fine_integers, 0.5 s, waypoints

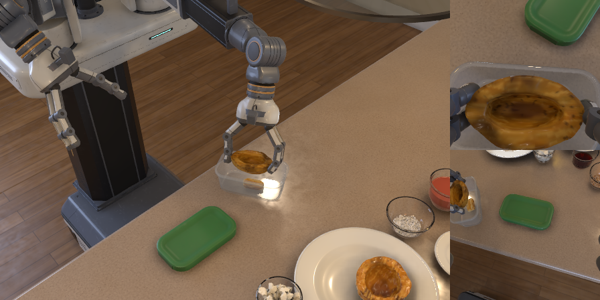R 556 -299 282, 57 26 -78, 35 -94 -6, 126, tips 0 -75 146, 12 74 147, -12 74 147. L 697 -29 81, 23 -39 -89, -86 -51 0, 86, tips 0 55 145, 12 -47 147, -12 -50 147. Camera 1299 -592 873, -57 46 -67, 66 75 -4
55576,-29895,28162,-27755,-4654,-9475,12610,0,-7487,14559,1152,7361,14675,-1151,7361,14675,69666,-2885,8142,24736,-14094,5903,8642,0,5492,14533,1152,-4742,14657,-1151,-4979,14677

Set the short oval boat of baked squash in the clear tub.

55560,-29902,28198,-27755,-4658,-9487,12610,0,-7487,14560,1152,7360,14675,-1151,7360,14675,69666,-2898,4342,24742,-14086,5905,7245,0,5038,14590,1152,-4271,14670,-1152,-4428,14694
